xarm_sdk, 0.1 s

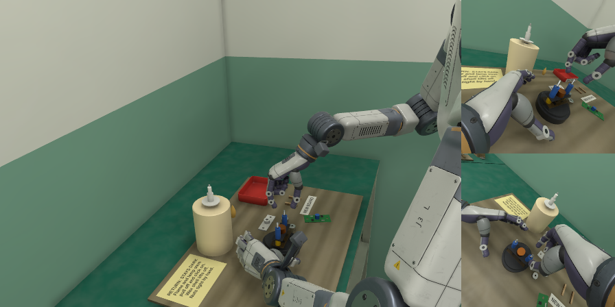R 452 -89 129, -5 17 -98, 95 32 1, 20, tips 15 23 124, 15 71 125, 6 44 74, -10 40 66, -21 39 60. L 456 -2 49, -1 -87 -50, -97 13 -20, 96, tips 15 24 116, 21 -118 116, 5 -119 118, -12 -119 114, -28 -115 94. Base. Camera 181 748 696, 40 -81 -43, -91 -42 -6
right.set_servo_cartesian([451.6, -89.0, 129.1, 179.7, -10.1, 108.4])
right.set_gripper_position(175)
right.move_thumb(15.3, 22.6, 124.5)
right.move_index(15.1, 71.0, 125.4)
right.move_middle(6.4, 43.7, 74.0)
right.move_ring(-9.6, 40.4, 65.8)
right.move_little(-20.9, 38.9, 59.7)
left.set_servo_cartesian([456.0, -2.1, 48.9, -158.5, -57.5, -115.7])
left.set_gripper_position(850)
left.move_thumb(14.7, 23.7, 116.0)
left.move_index(20.7, -118.1, 116.4)
left.move_middle(4.5, -119.0, 117.9)
left.move_ring(-12.4, -118.9, 114.5)
left.move_little(-28.4, -115.4, 93.9)
base.move(0.0, 0.0, 0.0)

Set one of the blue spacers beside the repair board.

right.set_servo_cartesian([451.7, -89.0, 102.5, 179.7, -10.1, 108.4])
right.set_gripper_position(109)
right.move_thumb(15.3, 27.5, 124.5)
right.move_index(15.1, 66.1, 125.4)
right.move_middle(6.3, 43.8, 74.3)
right.move_ring(-9.6, 40.6, 65.8)
right.move_little(-20.7, 38.8, 59.6)
left.set_servo_cartesian([456.0, -2.2, 48.7, -158.5, -57.5, -115.7])
left.move_thumb(14.7, 23.9, 115.9)
left.move_index(20.6, -118.2, 116.3)
left.move_ring(-12.2, -119.0, 113.7)
left.move_little(-28.3, -115.5, 93.9)
base.move(0.0, -0.1, 0.0)
